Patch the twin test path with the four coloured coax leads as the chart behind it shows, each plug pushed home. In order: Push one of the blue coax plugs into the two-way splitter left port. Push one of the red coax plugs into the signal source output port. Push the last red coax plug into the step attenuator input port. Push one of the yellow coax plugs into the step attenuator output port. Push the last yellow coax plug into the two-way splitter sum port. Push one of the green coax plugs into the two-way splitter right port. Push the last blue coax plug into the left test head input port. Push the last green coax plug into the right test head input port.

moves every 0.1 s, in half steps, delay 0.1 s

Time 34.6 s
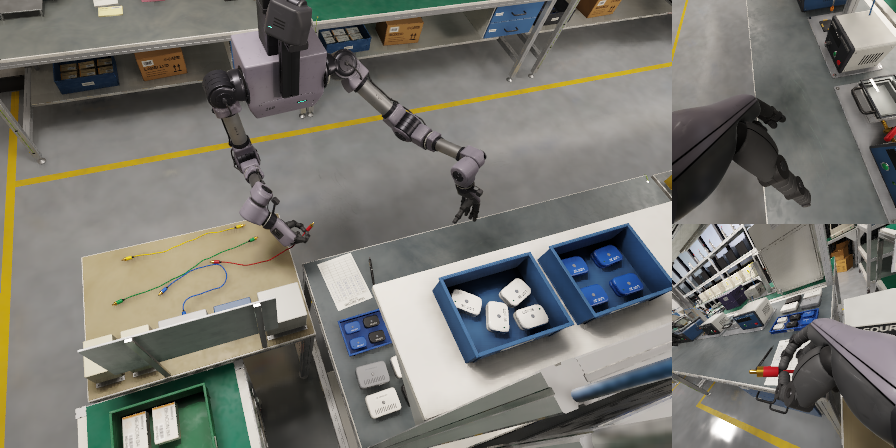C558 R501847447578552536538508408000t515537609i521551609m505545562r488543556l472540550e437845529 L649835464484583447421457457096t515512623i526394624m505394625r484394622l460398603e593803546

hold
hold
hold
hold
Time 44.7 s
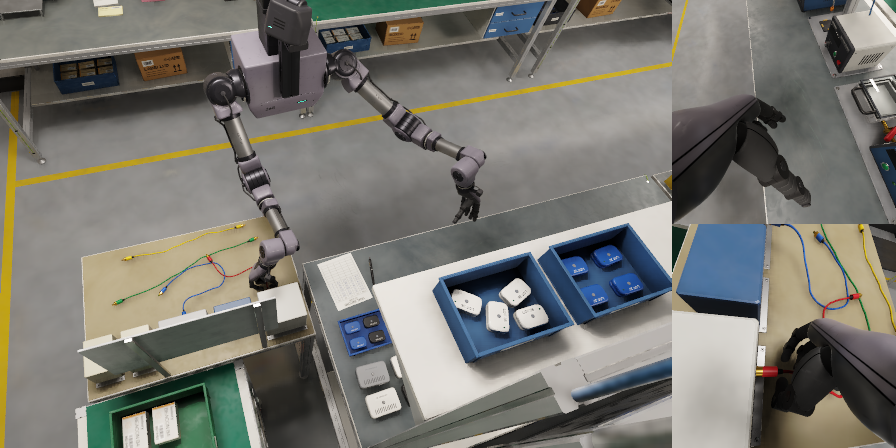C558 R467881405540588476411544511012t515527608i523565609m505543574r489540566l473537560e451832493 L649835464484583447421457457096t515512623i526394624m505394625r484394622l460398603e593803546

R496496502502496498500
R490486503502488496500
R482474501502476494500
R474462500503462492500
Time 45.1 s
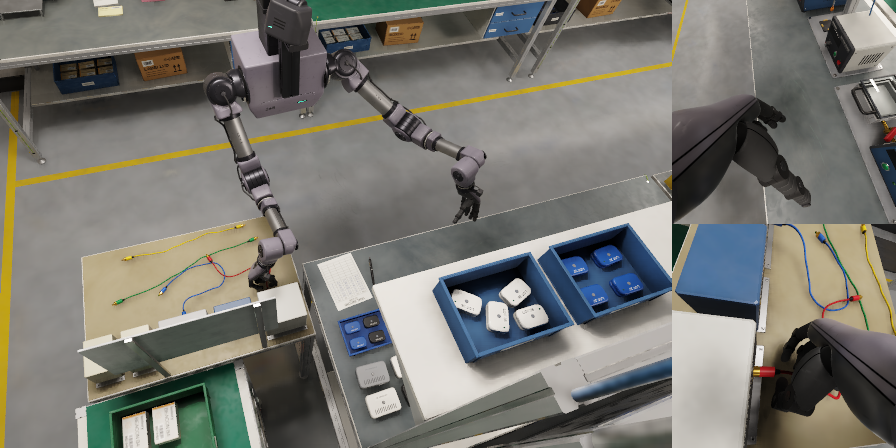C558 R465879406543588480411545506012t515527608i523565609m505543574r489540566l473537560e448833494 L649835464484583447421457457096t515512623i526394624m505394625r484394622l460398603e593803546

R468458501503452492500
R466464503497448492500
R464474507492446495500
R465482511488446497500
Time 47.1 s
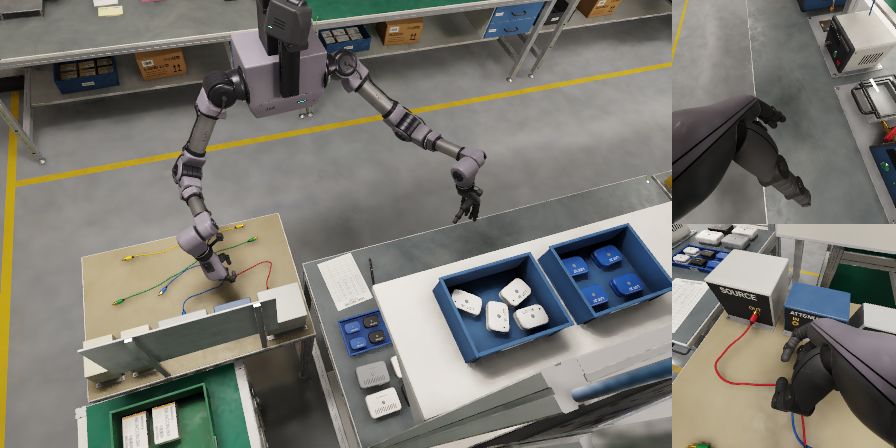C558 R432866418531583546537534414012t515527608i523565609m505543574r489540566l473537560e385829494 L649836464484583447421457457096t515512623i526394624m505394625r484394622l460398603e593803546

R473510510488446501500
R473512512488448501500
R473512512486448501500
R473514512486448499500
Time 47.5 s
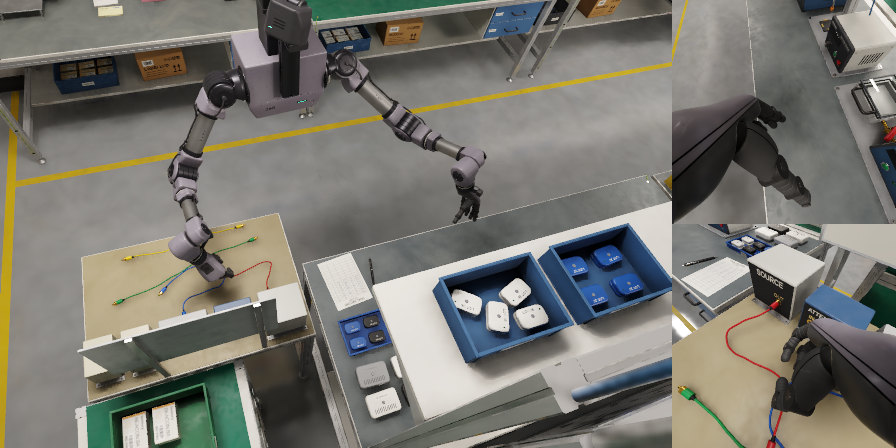C558 R425869420512588547568527432012t515527608i523565609m505543574r489540566l473537560e384827492 L649835464484583447421457457096t515512623i526394624m505394625r484394622l460398603e593803546

R473516512486448497500
R473518514488446497500
R473518516488446497500
R475522516488448495500
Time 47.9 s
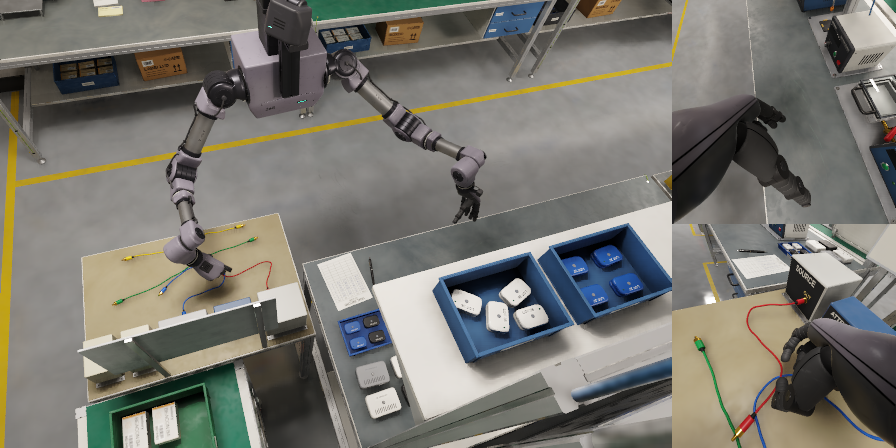C558 R419872423497592539590520460012t515527608i523565609m505543574r489540566l473537560e384826491 L649836464484583447421457457096t515512623i526394624m505394625r484394622l460398603e593803546

R475526518489448493500
R478534522493448493500
R482536524496454494500
R488536521498464496500
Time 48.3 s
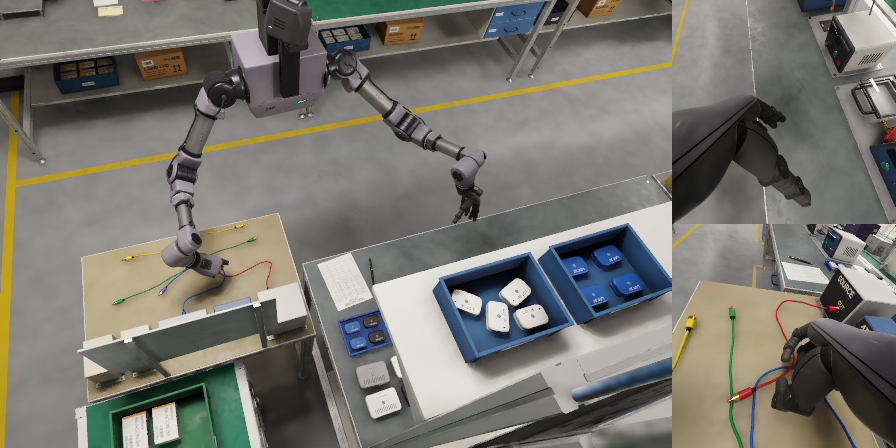C558 R414878427489595530599513495012t515527608i523565609m505543574r489540566l473537560e386826490 L649836464484583447421457457096t515512623i526394624m505394625r484394622l460398603e593803546

R491526515500476498500
R496514506
hold
hold
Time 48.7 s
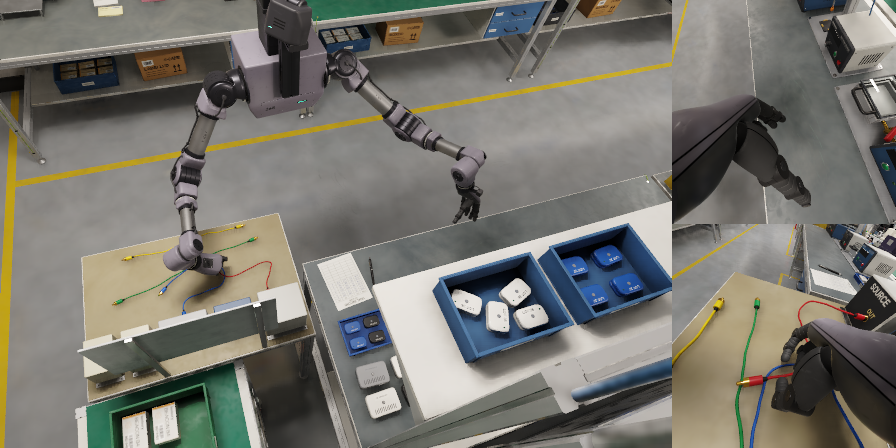C558 R412883429486595528599512509012t515527608i523565609m505543574r489540566l473537560e388827490 L649835464484583447421457457096t515512623i526394624m505394625r484394622l460398603e593803546

R491506511
R482512524
R479520532
R480524530
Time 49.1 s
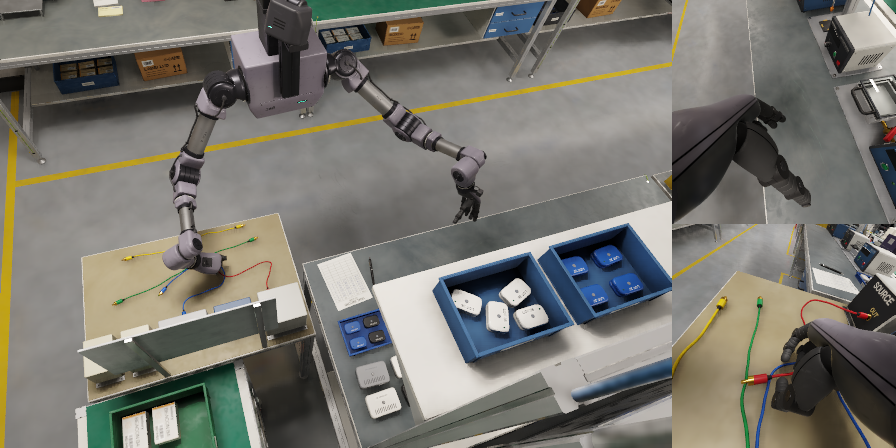C558 R410885432486595528599512509012t515527608i523565609m505543574r489540566l473537560e384828493 L649835464484583447421457457096t515512623i526394624m505394625r484394622l460398603e593803546

R487528517
R495528506
R500524500
R502518500
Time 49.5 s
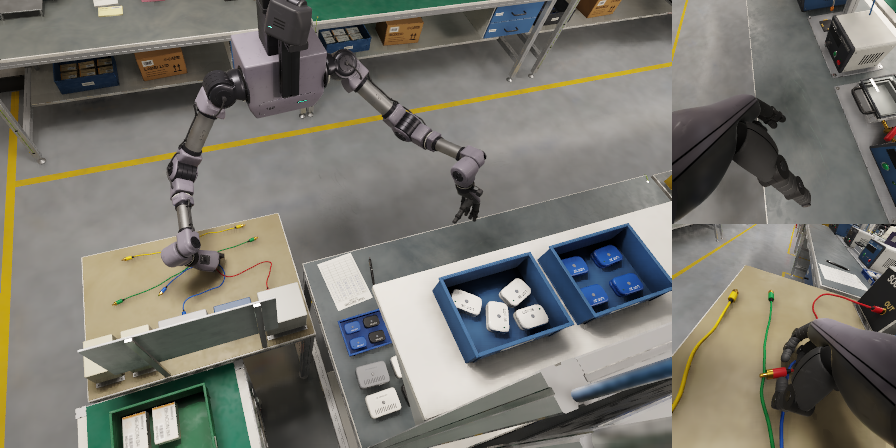C558 R408890436486595528599512509012t515527608i523565609m505543574r489540566l473537560e384829495 L649835464484583447421457457096t515512623i526394624m505394625r484394622l460398603e593803546

R504512496
R507506491
R509502487
R509500487i500501501
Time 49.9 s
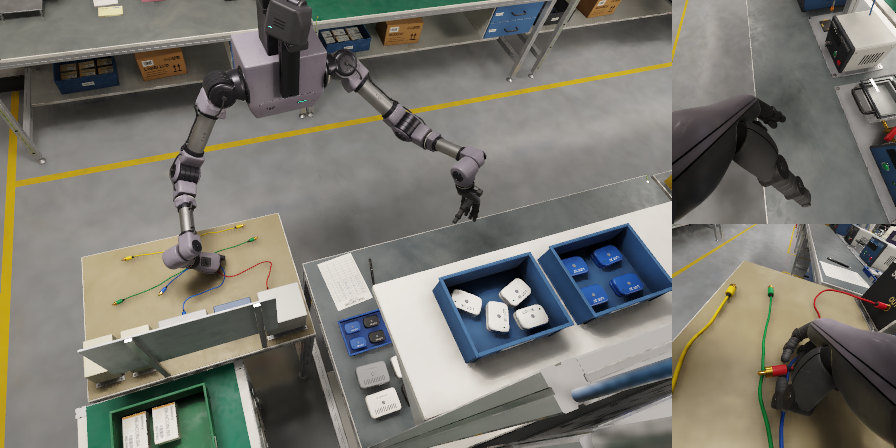C558 R409892434486595528599512509011t515527608i522564608m505543574r489540566l473537560e387829493 L649836464484583447421457457096t515512623i526394624m505394625r484394622l460398603e593803546

hold
hold
Ri500502501 L500500500
hold
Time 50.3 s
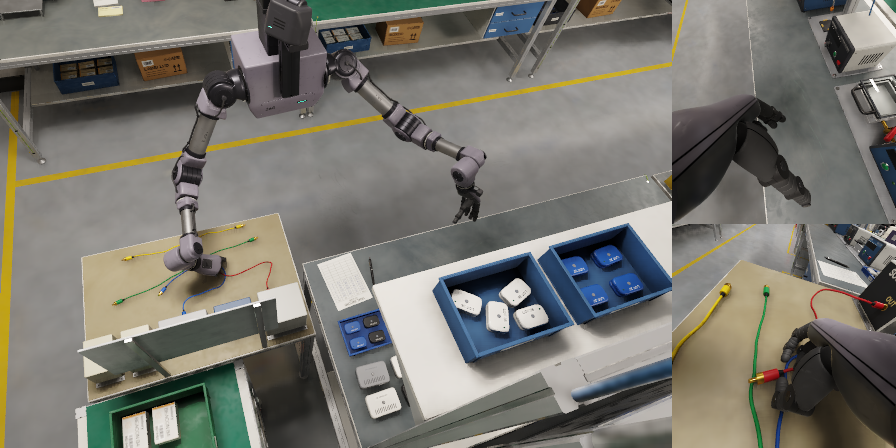C558 R409892433486595528599512509012t515527608i523565609m505543574r489540566l473537560e388829492 L649836464484583447421457457096t515512623i526394624m505394625r484394622l460398603e593803546

Rt500502500i500499501
R498502500t500505500i499496500
R494502500
Ri499495500
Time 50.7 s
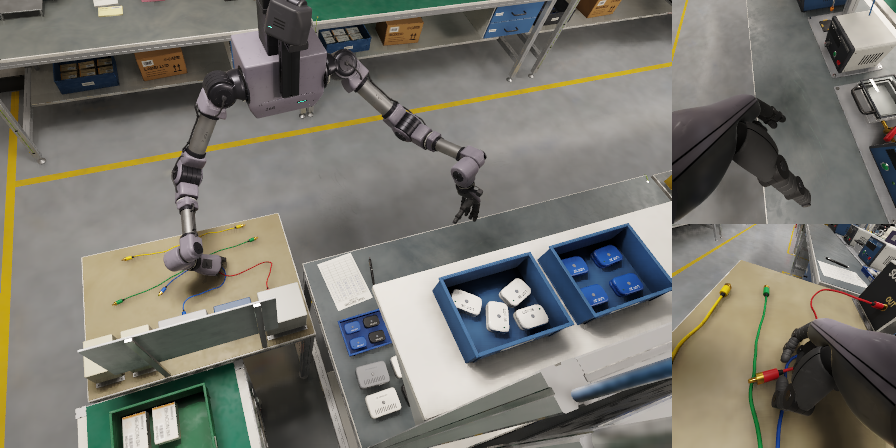C558 R409892433486595528599512509008t515530608i522562609m505543574r489540566l473537560e388829492 L649835464484583447421457457096t515512623i526394624m505394625r484394622l460398603e593803546

Rt500502500i499496500
Rt500502500i499496500
Rt500502500i499496500
Rt500503500i499496500
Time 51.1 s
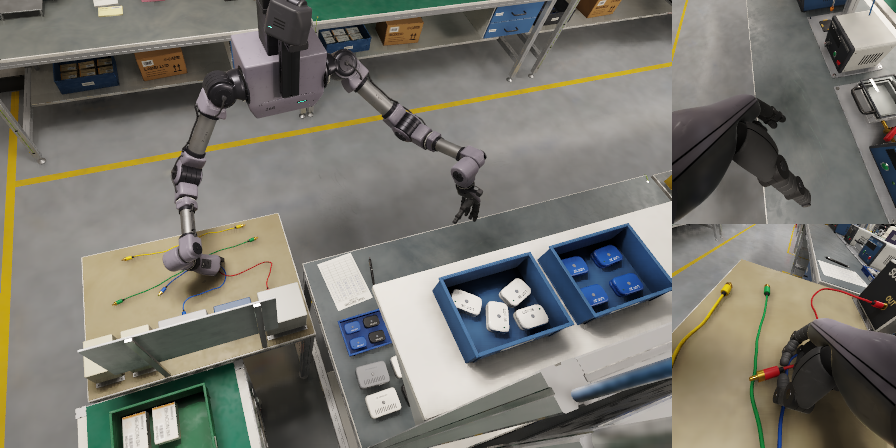C558 R409892433486595528599512509002t515533608i522557609m505543574r489540566l473537560e388829492 L649835464484583447421457457096t515512623i526394624m505394625r484394622l460398603e593803546

Rt500504500i499495500
Rt500504500i499495500
Rt500501501i499495500
R500496500t500499500i499495499
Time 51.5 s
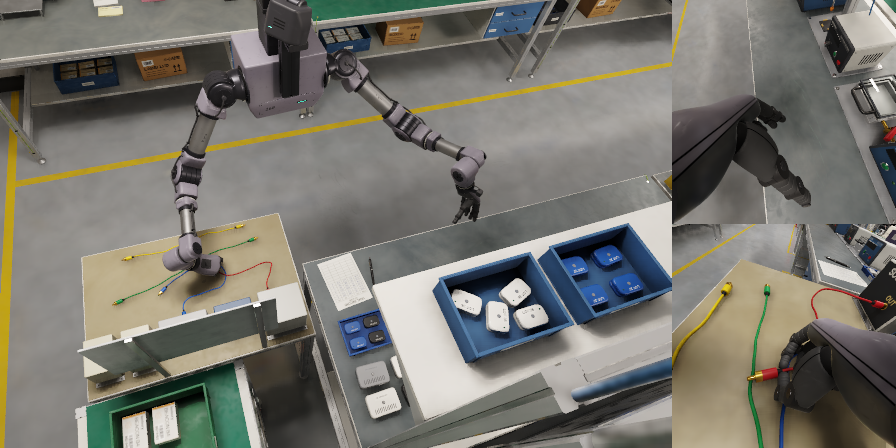C558 R408892433486595528599512509000t515535608i521552610m505543574r489540566l473537560e388829492 L649836464484583447421457457096t515512623i526394624m505394625r484394622l460398603e593803546

R500492502i499494498
R500488500t501504498i500496497
R500486500t501507498i500496497m500500498r500500498l500500498
R500488500i500496497m500500497r500500497
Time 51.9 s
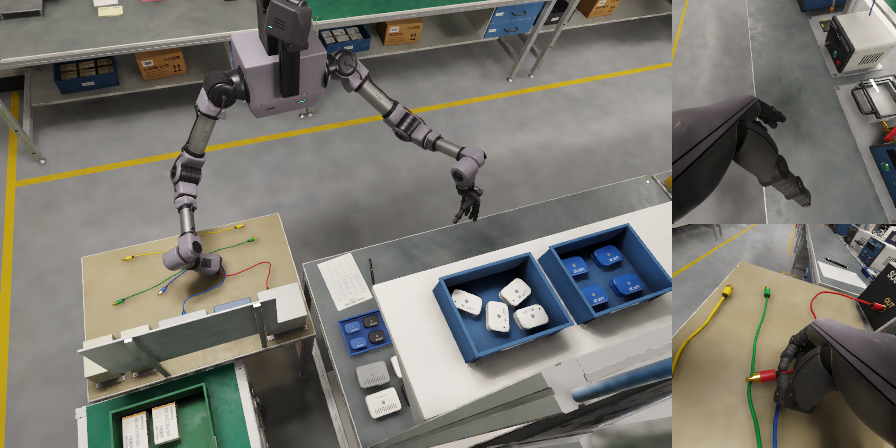C558 R409890433486595528599512509000t515534608i521549610m505543574r489540566l473537560e386828493 L649836464484583447421457457096t515512623i526394624m505394625r484394622l460398603e593803546

R500496500m500500497r500500497l500500497
Rm500500497r500500497
Rm500500497r500501498l500501498
Rr500501498
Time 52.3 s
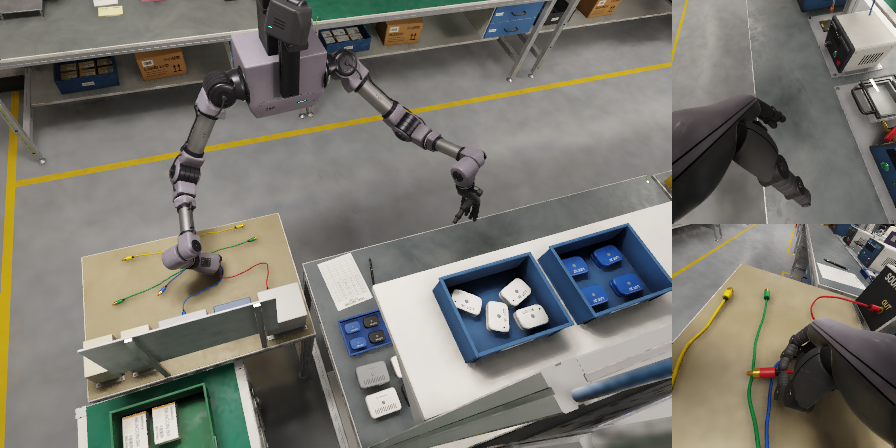C558 R409889433486595528599512509000t515535609i521550610m505543570r489540562l473537556e386828493 L649835464484583447421457457096t515512623i526394624m505394625r484394622l460398603e593803546

R504506500l500501499
R506512500
R506514500
R502512500
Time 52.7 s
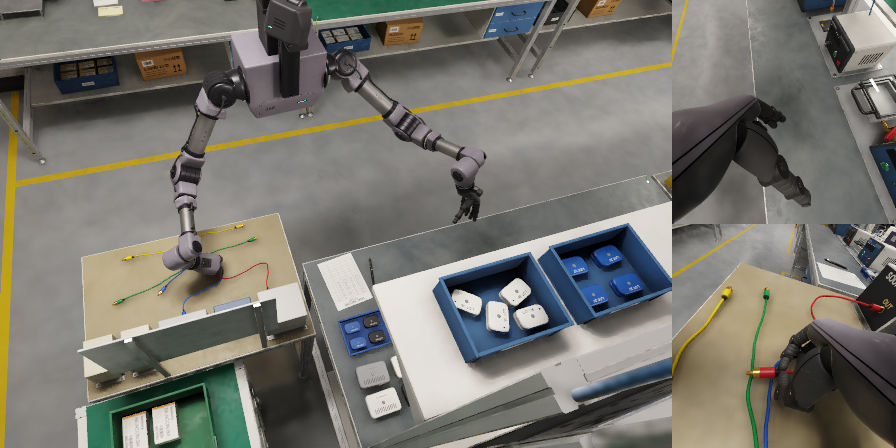C558 R409891433486595528599512509000t516535609i521550610m505543569r489541561l473539555e388829492 L649835464484583447421457457096t515512623i526394624m505394625r484394622l460398603e593803546

hold
Rt501506498
Rt501507497i500494496
Rm500500499
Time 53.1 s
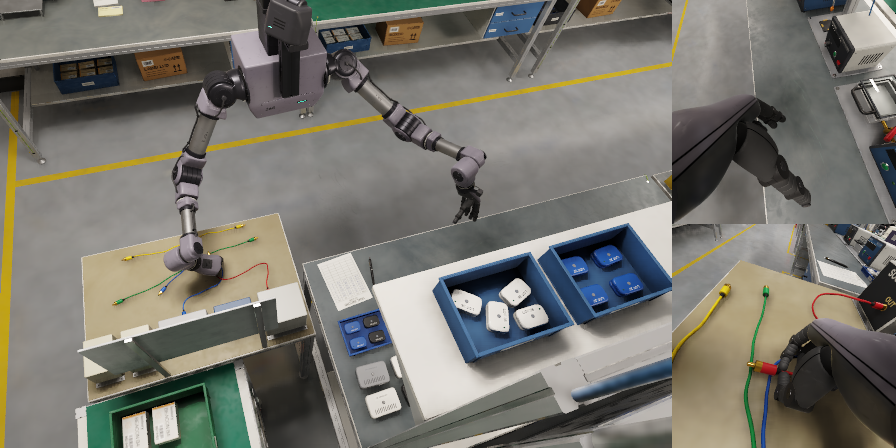C558 R410892433486595528599512509000t515536609i521550610m505543569r489541560l473539555e388829492 L649835464484583447421457457096t515512623i526394624m505394625r484394622l460398603e593803546

Rt501508496i500493495l500500499
Ri499492495
Rt501509496
Rt501510496i499491494r500500499
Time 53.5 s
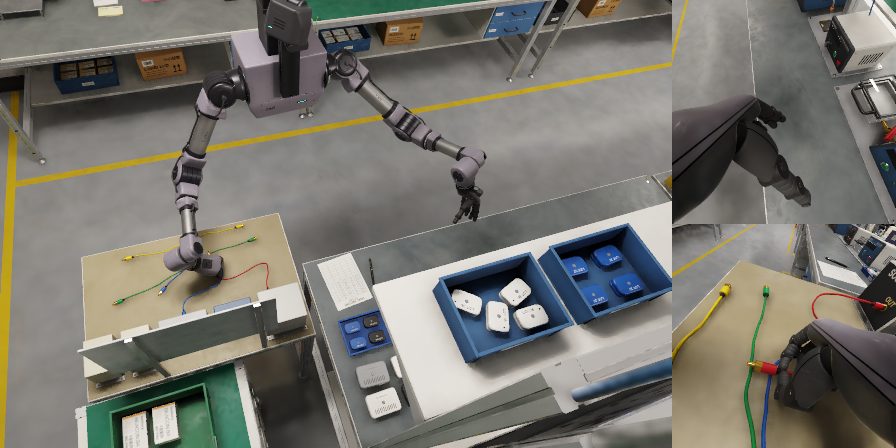C558 R410892433486595528599512509000t516536608i521550610m505543568r489541560l473539554e388829492 L649835464484583447421457457096t515512623i526394624m505394625r484394622l460398603e593803546

Rm500501499
Rt501511495i499490493r500501499
Rl500501499
Rt501512494i499489492m500500499r500501499
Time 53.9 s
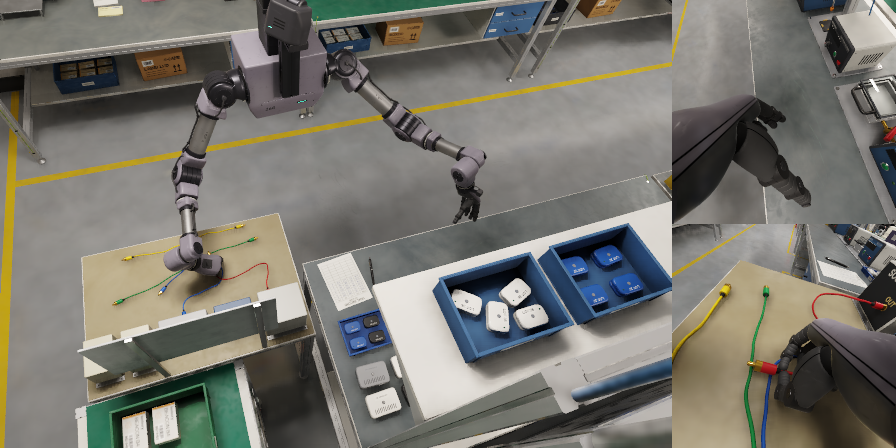C558 R409892433486595528599512509000t516536608i521550610m505544567r488541559l473539554e388829492 L649835464484583447421457457096t515512623i526394624m505394625r484394622l460398603e593803546

Rt502513494i499488492
Rm500500499r500500499l500500499
Rt502514493i499487491m500500499r500500499
Rm500500499
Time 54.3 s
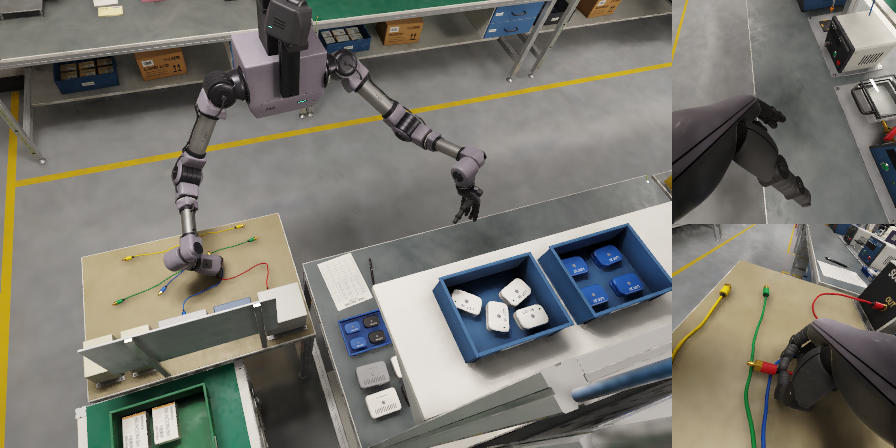C558 R409892433486595528599512509000t516536608i521550610m505544566r488542558l472539553e388829492 L649835464484583447421457457096t515512623i526394624m505394625r484394622l460398603e593803546

Rt502515492i499486490m500500499r500500499l500500499
Rt502516492m500500499
Ri499485489m500501498r500501499l500501499
Rt503517491r500501499
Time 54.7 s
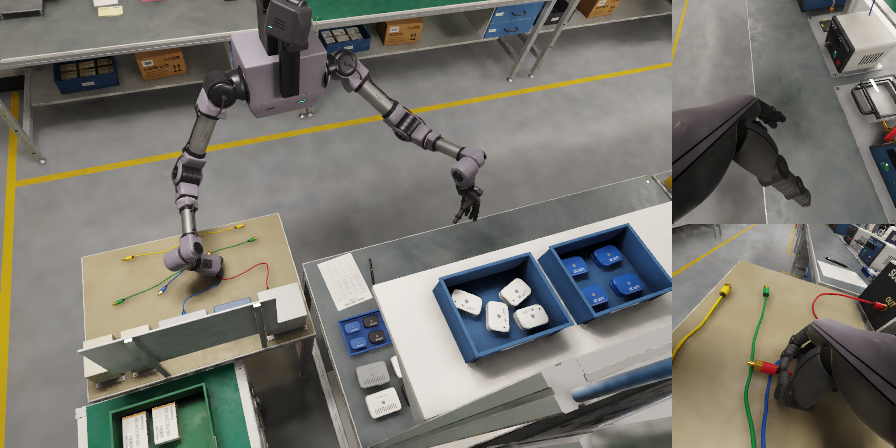C558 R409892433486595528599512509000t516536608i521550609m505544565r488542557l472539552e388829492 L649835464484583447421457457096t515512623i526394624m505394625r484394622l460398603e593803546

hold
Rt502517491r500500499
hold
Rl500500499
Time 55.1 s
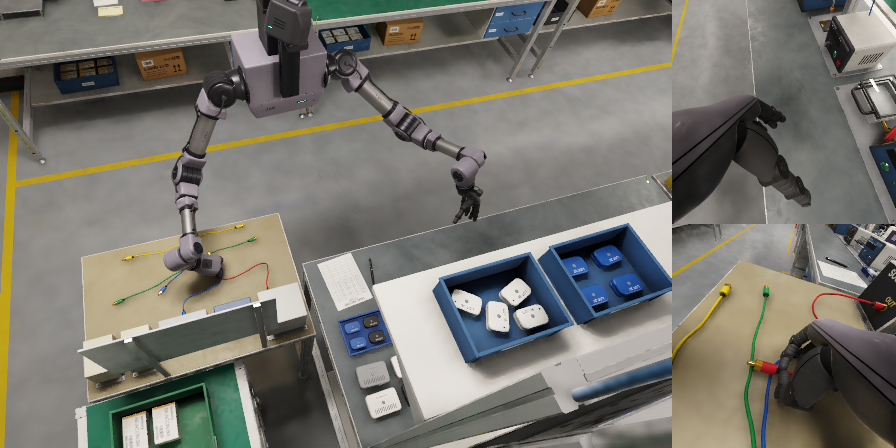C558 R409892433486595528599512509000t516537608i521550609m505545563r488543556l472540551e388829492 L649835464484583447421457457096t515512623i526394624m505394625r484394622l460398603e593803546

hold
hold
hold
hold
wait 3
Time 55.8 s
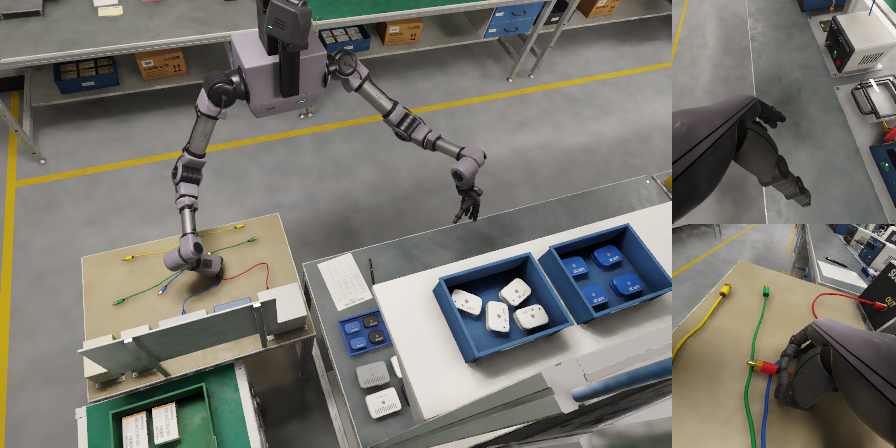C558 R409892433486595528599512509000t516537608i521550609m505545563r488543556l472540550e388829492 L649835464484583447421457457096t515512623i526394624m505394625r484394622l460398603e593803546

hold
hold
hold
hold
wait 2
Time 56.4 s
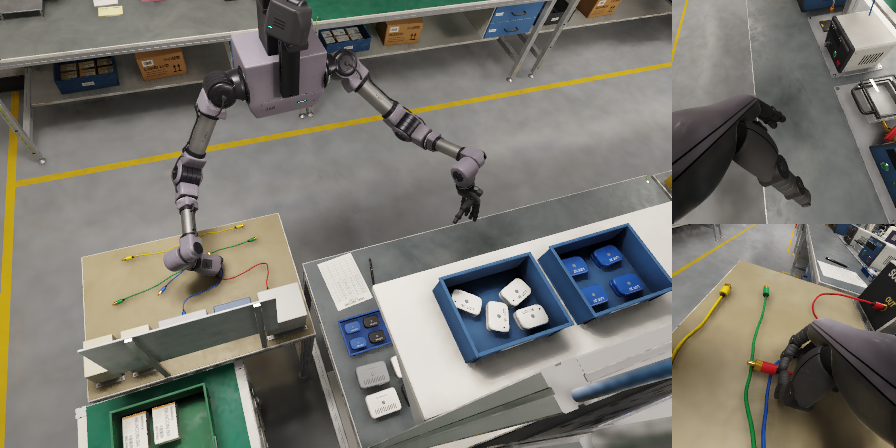C558 R409892433486595528599512509000t516537608i521550609m505545563r488543556l472540550e388829492 L649835464484583447421457457096t515512623i526394624m505394625r484394622l460398603e593803546

hold
hold
hold
hold
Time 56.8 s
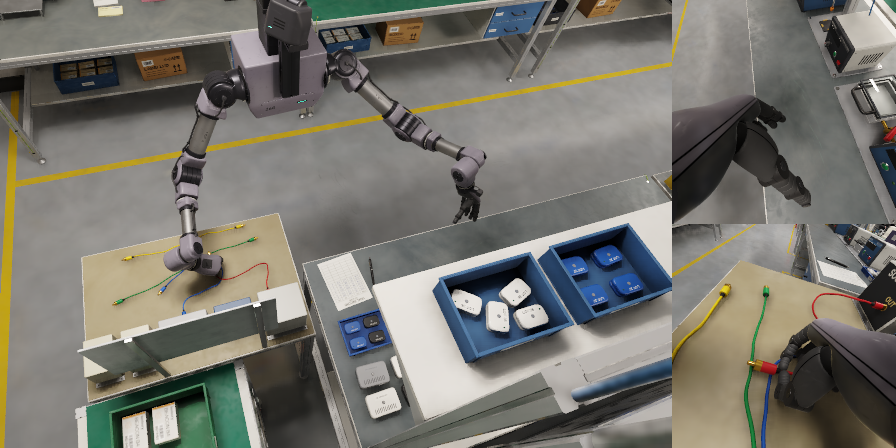C558 R409892433486595528599512509000t516537608i521550609m505545563r488543556l472540550e388829492 L649835464484583447421457457096t515512623i526394624m505394625r484394622l460398603e593803546

hold
hold
hold
hold
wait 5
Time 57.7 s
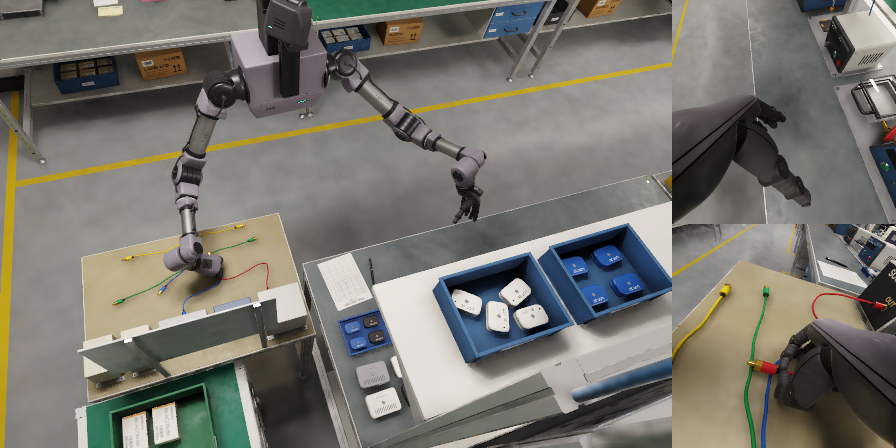C558 R409892433486595528599512509000t516537608i521550609m505545563r488543556l472540550e388829492 L649835464484583447421457457096t515512623i526394624m505394625r484394622l460398603e593803546

hold
hold
hold
hold
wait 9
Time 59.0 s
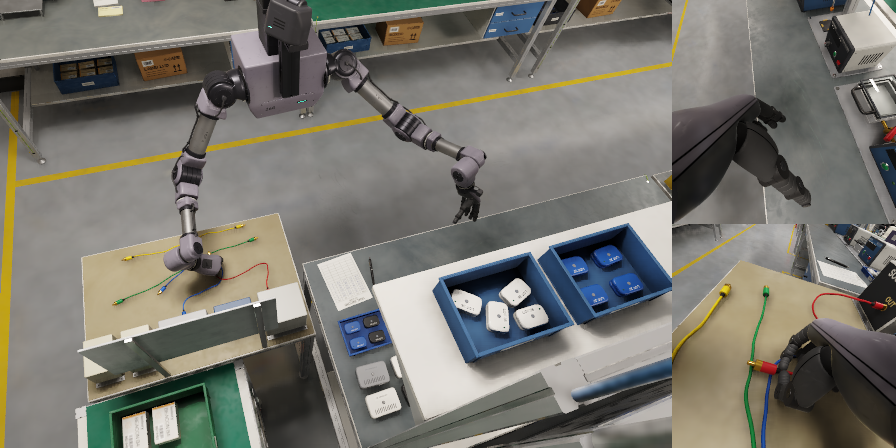C558 R409892433486595528599512509000t516537608i521550609m505545563r488543556l472540550e388829492 L649835464484583447421457457096t515512623i526394624m505394625r484394622l460398603e593803546

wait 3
Rt502516491
Rt501510495i499493494m500499503r500499503l500499503
R500500502t500500499i500505499m500500506r500499505l501497506
Rt500494501i501512500m500498508r500497507l500499505
Rt500493501i501512500m500499508r500498507l500499505
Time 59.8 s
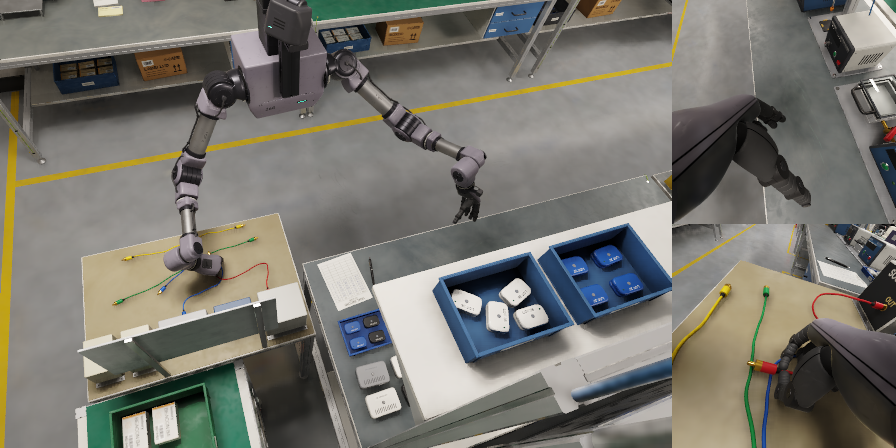C558 R409892433486595528599512509000t515537607i521553609m505545568r488542560l473538555e388829493 L649836464484583447421457457096t515512623i526394624m505394625r484394622l460398603e593803546

Rt500494501i501510501r500499505l500500504
Rt500498500i501507501
Rl500500501
hold
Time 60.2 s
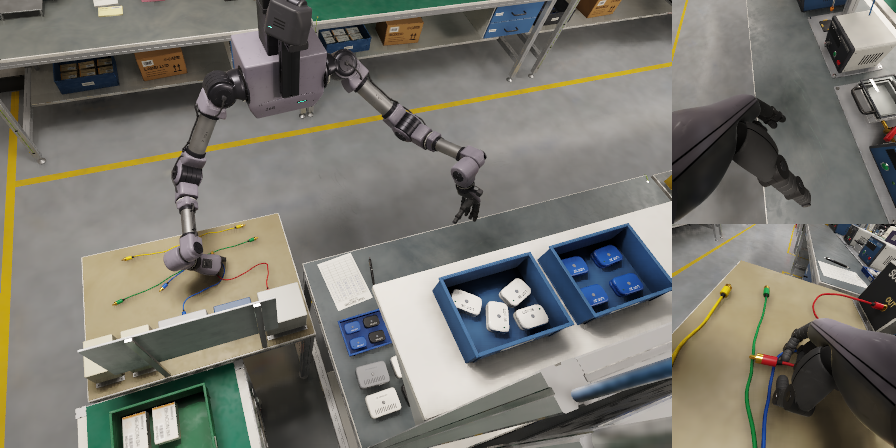C558 R409892433486595528599512509009t516530608i523565609m505543574r489540566l473538559e388829493 L649835464484583447421457457096t515512623i526394624m505394625r484394622l460398603e593803546

R500498502i500500501
hold
R498498502i500498500
R498498502i500497499
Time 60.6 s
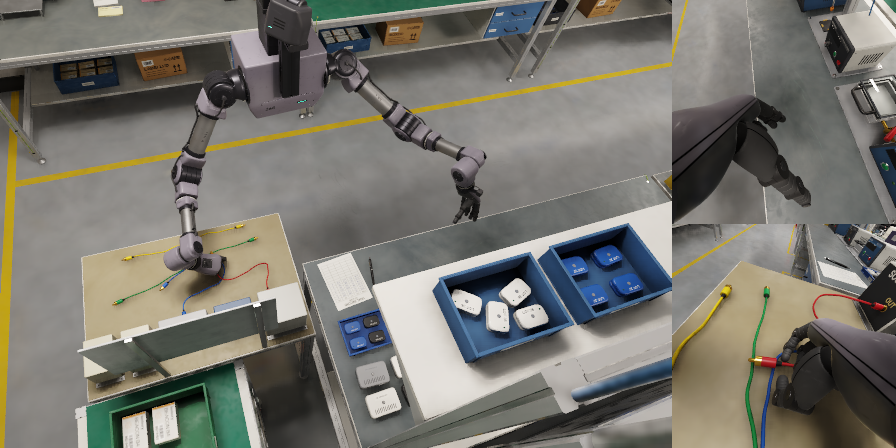C558 R409892433486595528599512509009t516530608i523566610m505543574r489540566l473538559e387829493 L649835464484583447421457457096t515512623i526394624m505394625r484394622l460398603e593803546

R498498502
Ri500498500
hold
hold
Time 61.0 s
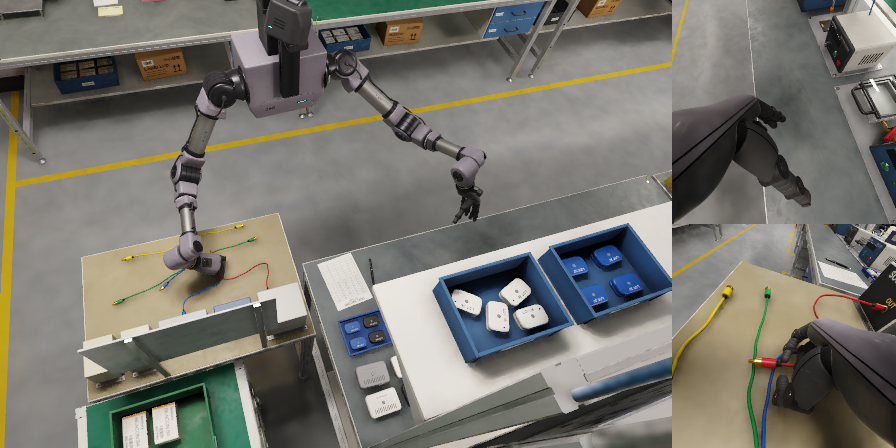C558 R409891434486595528599512509008t516530608i522563610m505543574r489540566l473538559e387829493 L649835464484583447421457457096t515512623i526394624m505394625r484394622l460398603e593803546

R504498502t500501500i500498500
R506498505t500504500i500495500
R505498510i500495500
R501500510t500504500i500495500
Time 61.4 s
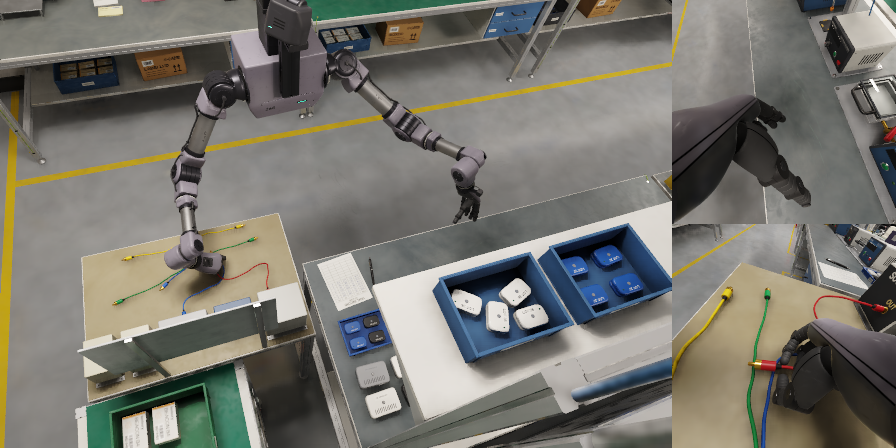C558 R410891435486595528599512509003t516533609i522558610m505543574r489540566l473538559e386829494 L649835464484583447421457457096t515512623i526394624m505394625r484394622l460398603e593803546

R498500506t500503500i500495500
Rt500503500i500495500
Rt500503500i500495500
Rt500502499i500497498
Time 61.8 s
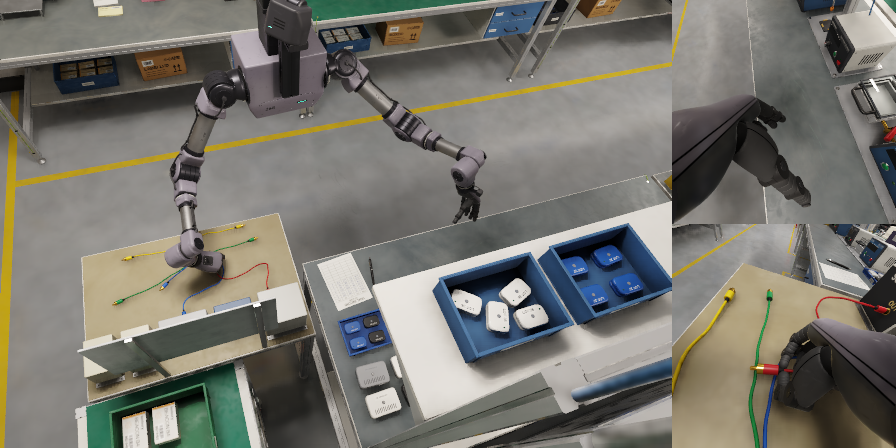C558 R410891436486595528599512509000t515536609i521553611m505543574r489540566l473538559e386829495 L649835464484583447421457457096t515512623i526394624m505394625r484394622l460398603e593803546

Rt501509495i499491494m500500498r500500498l500500498
Rt502516491i499485489m500500497r500500497
Rt503517491i499484489m500500497r500500497l500500497
Rm500500497r500500497
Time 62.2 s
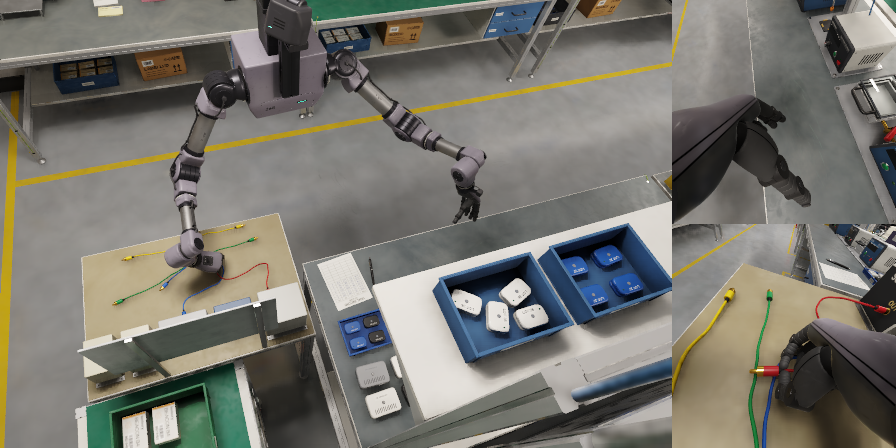C558 R410891436486595528599512509000t515537608i521551609m505544571r489540563l473538557e386829495 L649835464484583447421457457096t515512623i526394624m505394625r484394622l460398603e593803546

R500494500m500500497r500500497l500500498
R500490500m500500497r500500497l500500498
R500484500m500500497r500501497l500500498
R502484500m500500497r500501497l500501498
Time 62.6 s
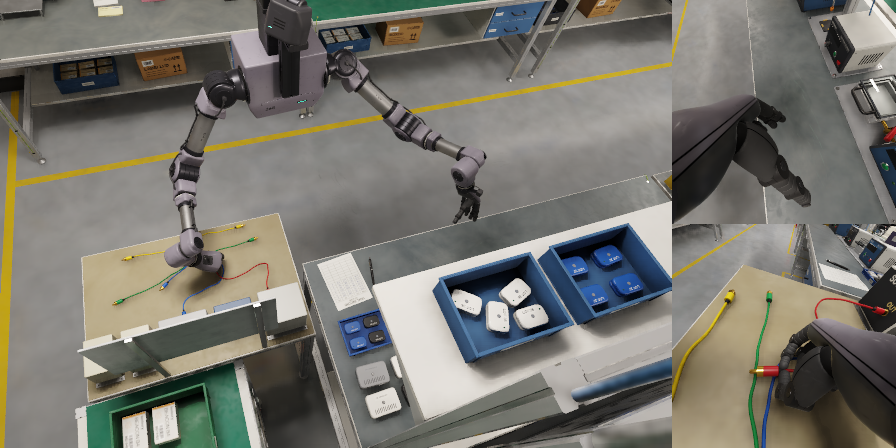C558 R410889436486595528599512509000t515538608i521551609m505544568r489540559l473538554e384829495 L649835464484583447421457457096t515512623i526394624m505394625r484394622l460398603e593803546

R500490500
R500496500m500500497r500501498l500501498
hold
hold
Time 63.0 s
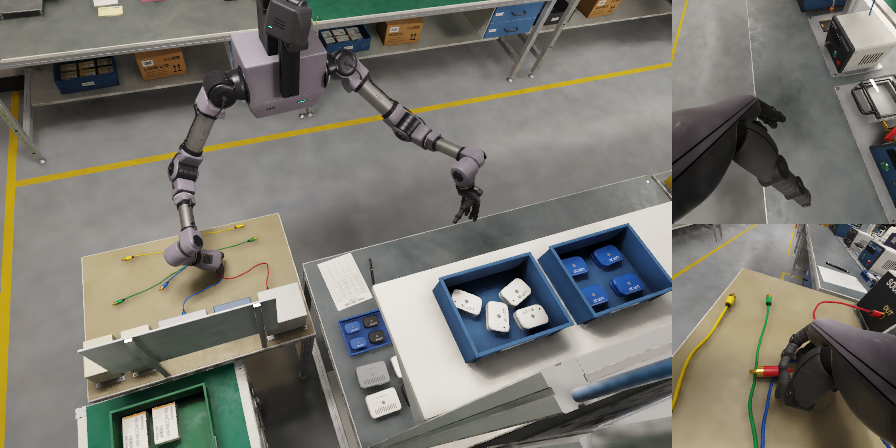C558 R410888436486595528599512509000t515538608i521551609m505544564r488542556l473539552e384829495 L649835464484583447421457457096t515512623i526394624m505394625r484394622l460398603e593803546

R500486496500506500500m500501499r500501499l500501499
R502472494500514500500
R502466494502522500500
R504466494504530502500
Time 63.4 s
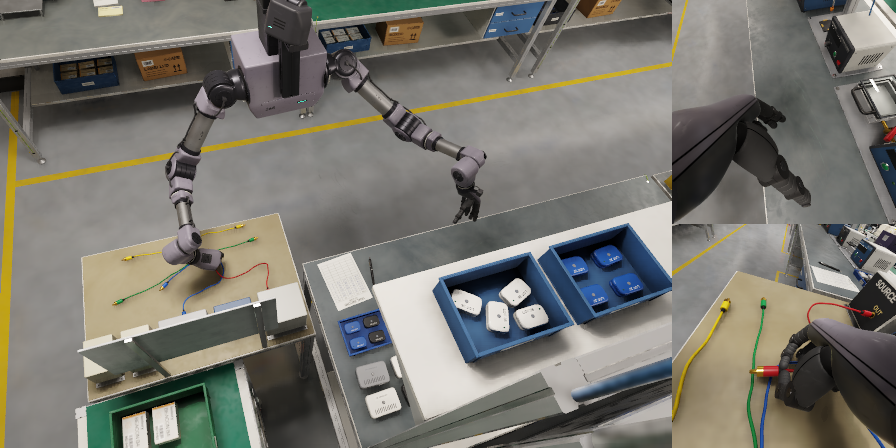C558 R410883435489595530599512500000t515538608i521551609m505545563r488543556l472540551e380827496 L649835464484583447421457457096t515512623i526394624m505394625r484394622l460398603e593803546

R507468493506540502500
R509474493508548501500
R510478495510552499500
R510480495510554499500
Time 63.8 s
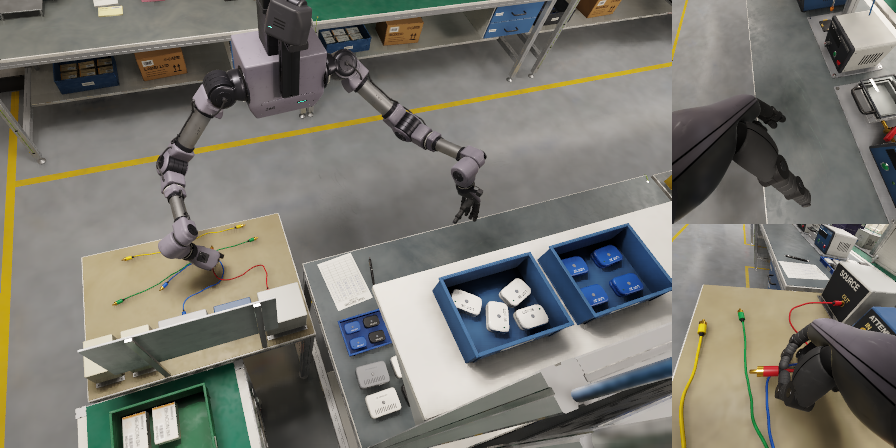C558 R413877434498593537594514469000t515538608i521551609m505545563r488543556l472540551e372823499 L649835464484583447421457457096t515512623i526394624m505394625r484394622l460398603e593803546

R510482495510554499500
R510482495510552497500
R512484497508552495500
R510484497508552495500
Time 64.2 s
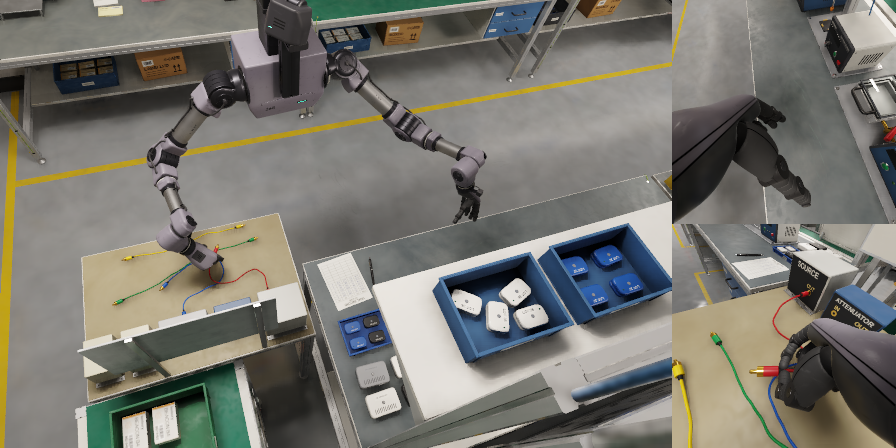C558 R415873433515590541575517437000t515538608i521551609m505545563r488543556l472540551e364818504 L649835464484583447421457457096t515512623i526394624m505394625r484394622l460398603e593803546

R510486497508552495500
R512486495508552495500
R512488495508554495500
R512490495506554496500
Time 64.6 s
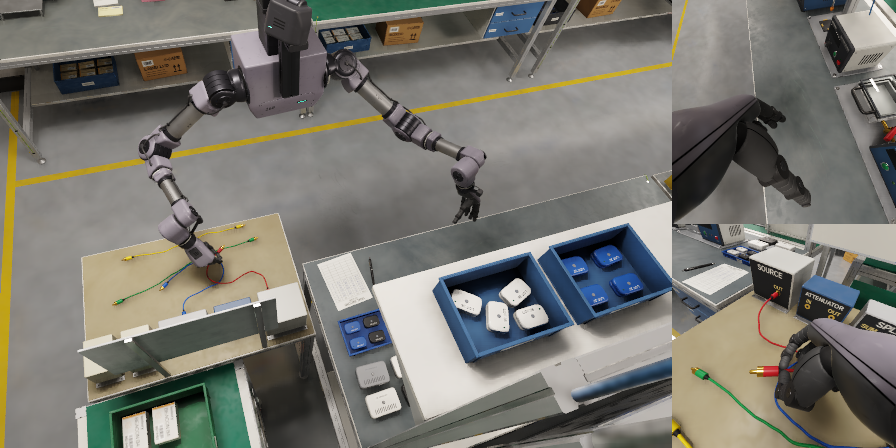C558 R418870432533587537547519414000t515538608i521551609m505545563r488543556l472540551e358814509 L649835464484583447421457457096t515512623i526394624m505394625r484394622l460398603e593803546

R514492495506552496500
R516494495506554498500
R515498493504554498500
R515498491502556500500
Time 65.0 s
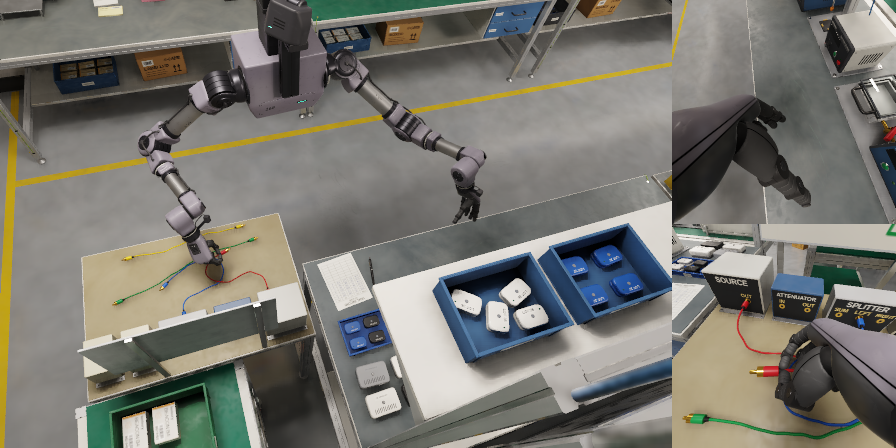C558 R422869430546585525511522403000t515538608i521551609m505545563r488543556l472540551e358817515 L649835464484583447421457457096t515512623i526394624m505394625r484394622l460398603e593803546

R515500491504554500500
R517502491504554500500
R519504488504554502500
R519506488504554504500
